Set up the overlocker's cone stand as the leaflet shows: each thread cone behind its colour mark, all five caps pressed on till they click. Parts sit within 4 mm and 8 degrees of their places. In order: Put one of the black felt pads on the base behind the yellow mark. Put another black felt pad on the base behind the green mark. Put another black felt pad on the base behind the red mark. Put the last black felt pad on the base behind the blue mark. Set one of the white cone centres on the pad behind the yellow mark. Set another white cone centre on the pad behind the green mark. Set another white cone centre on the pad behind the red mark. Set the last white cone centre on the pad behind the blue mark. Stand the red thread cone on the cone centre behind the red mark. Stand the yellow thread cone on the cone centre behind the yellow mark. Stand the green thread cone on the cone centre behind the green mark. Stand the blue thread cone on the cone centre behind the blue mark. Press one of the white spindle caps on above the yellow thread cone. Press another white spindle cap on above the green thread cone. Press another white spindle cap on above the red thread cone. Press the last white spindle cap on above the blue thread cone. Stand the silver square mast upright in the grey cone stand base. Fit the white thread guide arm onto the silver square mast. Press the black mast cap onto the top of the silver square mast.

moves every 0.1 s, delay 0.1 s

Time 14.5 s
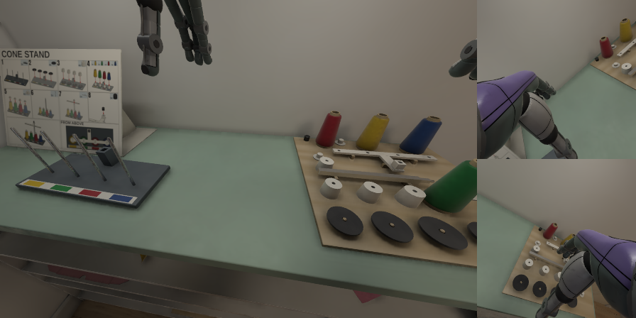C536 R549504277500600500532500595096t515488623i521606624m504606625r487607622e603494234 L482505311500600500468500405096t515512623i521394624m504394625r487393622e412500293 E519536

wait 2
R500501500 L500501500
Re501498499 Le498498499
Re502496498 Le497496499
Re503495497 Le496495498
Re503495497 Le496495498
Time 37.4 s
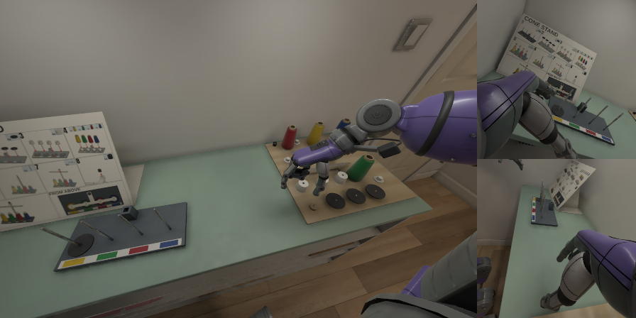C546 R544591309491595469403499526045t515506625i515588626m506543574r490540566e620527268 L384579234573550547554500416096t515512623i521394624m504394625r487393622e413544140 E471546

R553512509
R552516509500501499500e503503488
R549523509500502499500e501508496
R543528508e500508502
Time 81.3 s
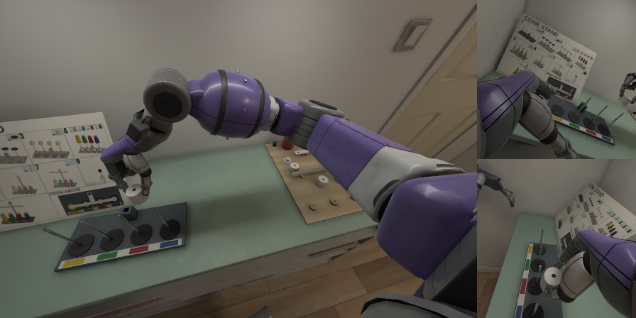C546 R440573297495594468401500517018t515522624i515565626m507545563r490543556e541550322 L384579234573550547554500416096t515512623i521394624m504394625r487393622e413544140 E471546

R447493485500503500500
R446494485500503500500e449489487
R446496485500503501500e451488483
R446499485501504501500
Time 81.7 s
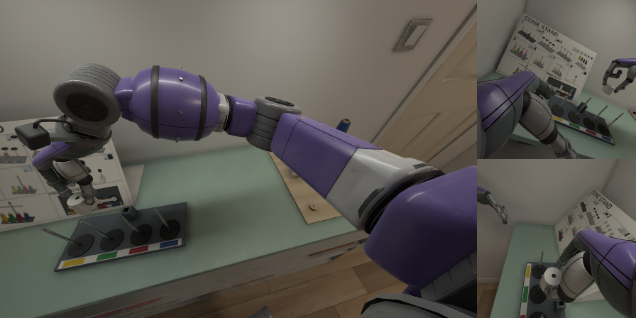C546 R417570290494594467402501521018t515522624i515565626m507545563r490543556e517546318 L384579234573550547554500416096t515512623i521394624m504394625r487393622e413544139 E471546

R448507486501504501500
R452515487e462490476
R468520491500502501500e477489485
R483521497e489494492
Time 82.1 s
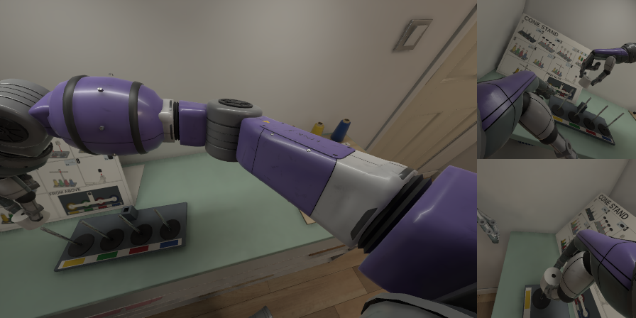C546 R396574284493594468403501524018t515522624i515565626m507545563r490543556e498542308 L384579234573550547554500416096t515512623i521394624m504394625r487393622e413544140 E471546

R494515501
hold
hold
hold
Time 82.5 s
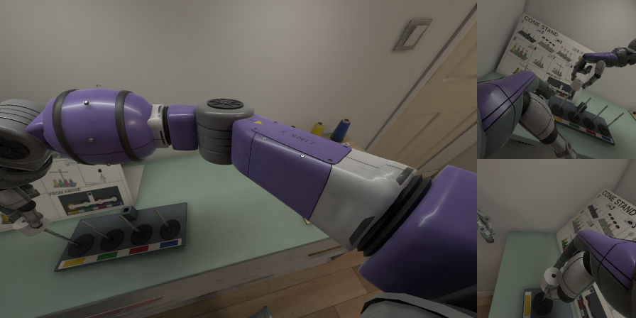C546 R393579284492594468403500525018t515522624i515565626m507545563r490543556e495541305 L384579234573550547554500416096t515512623i521394624m504394625r487393622e413544140 E471546

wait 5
R500503501
R499508501e500497501
R499517501e500498501
R499526500e501507499
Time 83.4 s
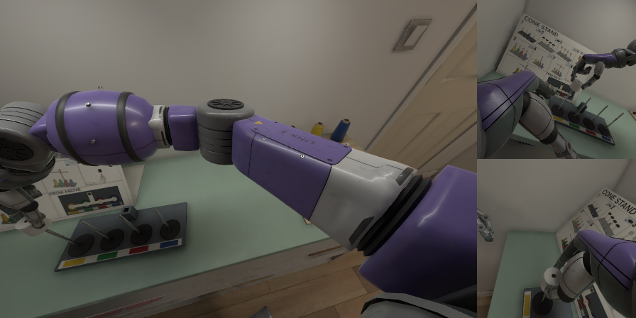C546 R393581284491594468403500525018t515522624i515565626m507545563r490543556e495541306 L384579234573550547554500416096t515512623i521394624m504394625r487393622e413544140 E471546

R500540500e500520496
R500551500t500512498e500527493
R500550500
R500541500
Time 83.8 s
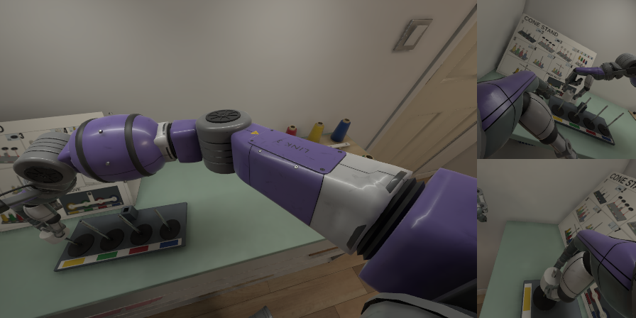C546 R393597284492594468403500525018t515522624i515565626m507545563r490543556e495547304 L384579234573550547554500416096t515512623i521394624m504394625r487393622e413544140 E471546

R500529500
R500520500
R500510500
R500504500
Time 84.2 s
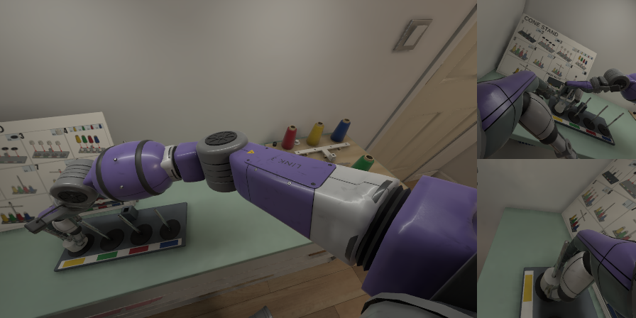C546 R393610284492594468403500525018t514522624i515565626m507545563r490543556e494555301 L384579234573550547554500416096t515512623i521394624m504394625r487393622e413544140 E471546

hold
hold
R500500500500501500500t501509498i502491497
R500500500500502500500t500503499i500497499
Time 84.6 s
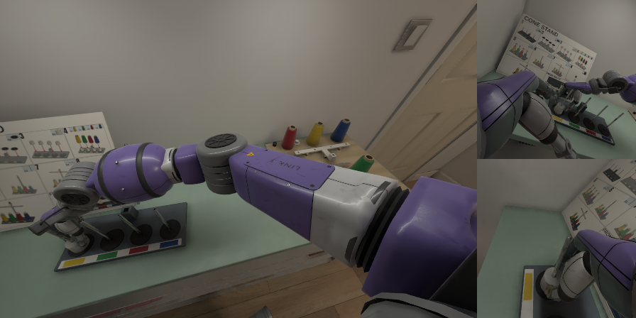C546 R393611284491594468403500525018t514522624i515565626m507545563r490543556e494556300 L384579234573550547554500416096t515512623i521394624m504394625r487393622e413544140 E471546

R500500501500502500500t500499500i500501500
R500499500500502500500t500499500i500501500
R500499500500502500500t500498500i500502500
R500498500500502500500t500498500i500502500
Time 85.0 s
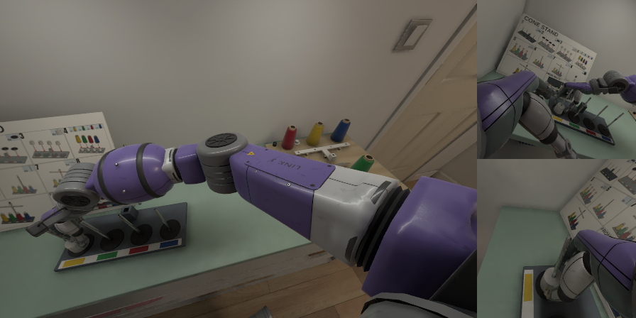C546 R393611284490594468404500528021t514520624i515567626m507545563r490543556e495556301 L384579234573550547554500416096t515512623i521394624m504394625r487393622e413544140 E471546

R500488500t500495500i500507500m500499502r500499502
R500475500t500491500i500513500m500499505r500499505
R501460500t501490500i500514500m499498507r500497506
R500449500t501494500i500509500m499499507r500498506
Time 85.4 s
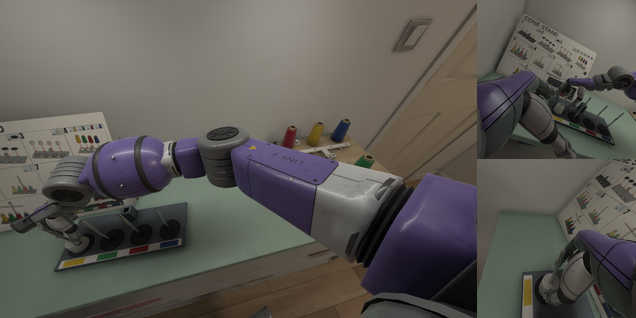C546 R393604284490594469405500530032t514513624i515577626m507544567r490542559e495553302 L384579234573550547554500416096t515512623i521394624m504394625r487393622e413544140 E471546

R500443500t500499500m500500506r500499505e498469508
R502445500500499500500e500462509
R511452503500498500500t500502500r500500502e509465513
R523462507500497500500e518477517
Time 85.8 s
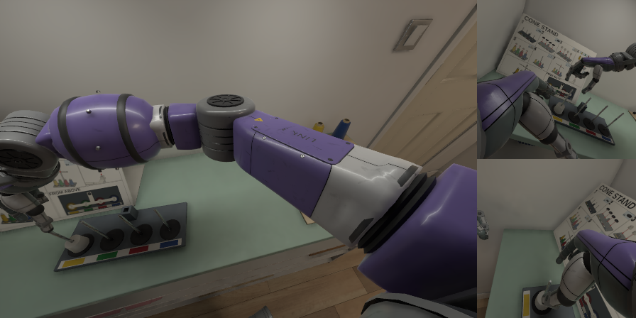C546 R393580284490594469404499529038t515510624i515583626m507544574r490540565e495540306 L384579234573550547554500416096t515512623i521394624m504394625r487393622e413544140 E471546

R538478511500497500500e534489524
R549495514e545499527
R554503515e550509525
R554507515
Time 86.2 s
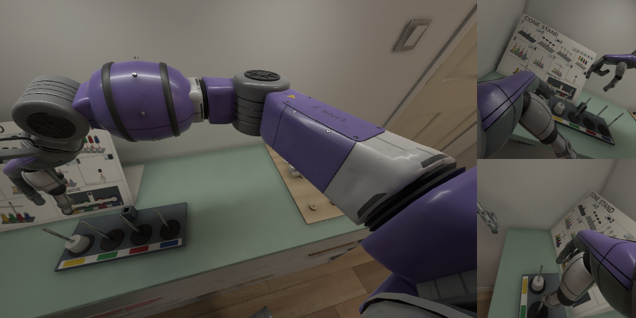C546 R411573289490595469404499527037t515511624i515583626m507544574r490540566e509534316 L384579234573550547554500416096t515512623i521394624m504394625r487393622e413544140 E471546

R555509516
R554510515499500499500
R555510515
R554510515e555504504
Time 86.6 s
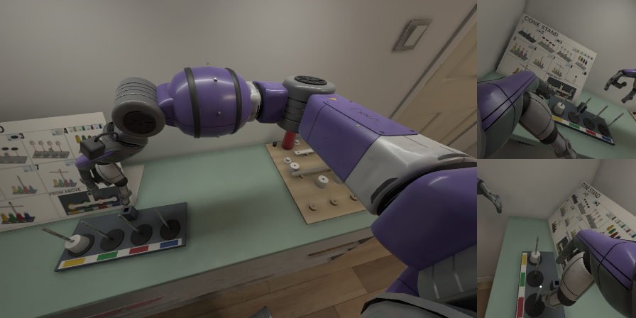C546 R431576295490595469404499527037t515511624i515583626m507544574r490540566e532538323 L384579234573550547554500416096t515512623i521394624m504394625r487393622e413544140 E471546

R554510515e557501500
R553510515
R554510516
R554511516500500499500
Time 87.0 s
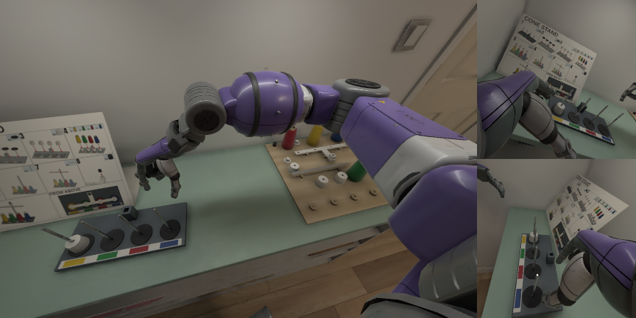C546 R458580302490594469404499527037t515511624i515583626m507544574r490540566e557540323 L384579234573550547554500416096t515512623i521394624m504394625r487393622e413544140 E471546

R554510515
R554510515
R554509515
R553509515499501499500
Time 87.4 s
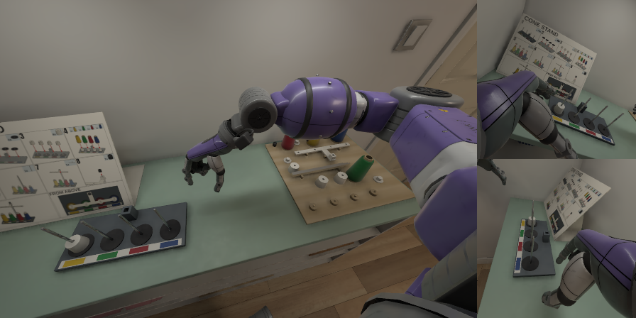C546 R481584308490595469404499527037t515511624i515583626m507544574r490540566e581540315 L384579234573550547554500416096t515512623i521394624m504394625r487393622e413544140 E471546

R554510515
R554509515
R553509515
R554509516
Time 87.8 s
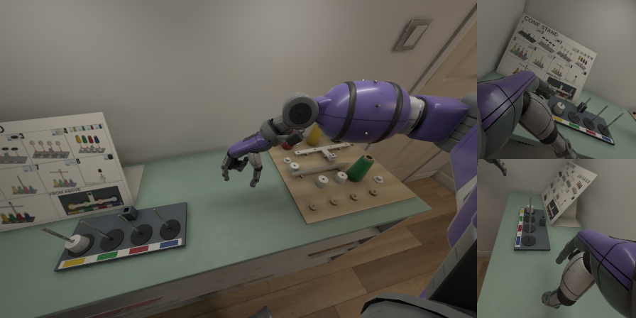C546 R504588315490594469404500528037t515511624i515583626m507544574r490540566e600537302 L384579234573550547554500416096t515512623i521394624m504394625r487393622e413544140 E471546

R554509516500500500500
R554509516
R554509515
R554509515500500499500e513493478
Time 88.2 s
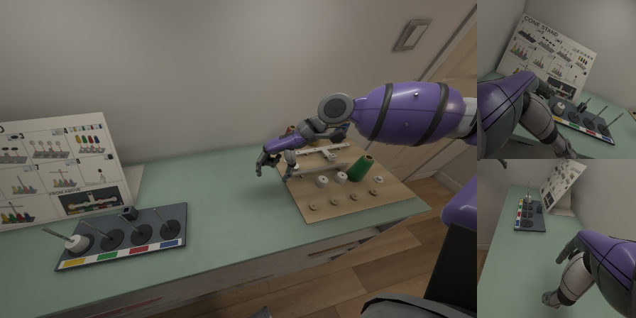C546 R528592321490594468404499529037t515511624i515583626m507544574r490540566e611531288 L384579234573550547554500416096t515512623i521394624m504394625r487393622e413544140 E471546

R554510515e511495481
R553509515e508497485
R554510516
R552513515500500499500
